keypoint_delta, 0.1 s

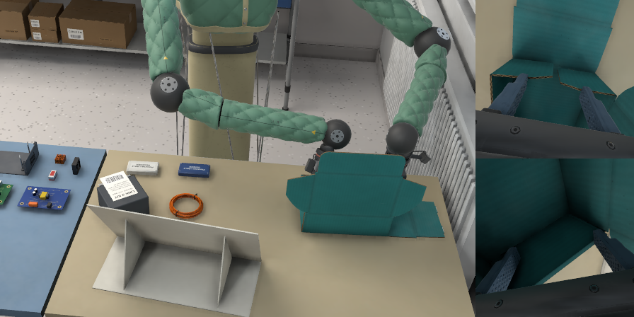R 261 1231 1335, -33 84 -43, -7 -48 -87, 103. L 494 1206 1338, 0 100 -1, -7 -1 -100, 73. Base. Camera 2147, 3 63 78, 100 -4 0

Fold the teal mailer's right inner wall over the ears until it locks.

R503480484498496522489517522 L501517500499501497500500506 B500500500
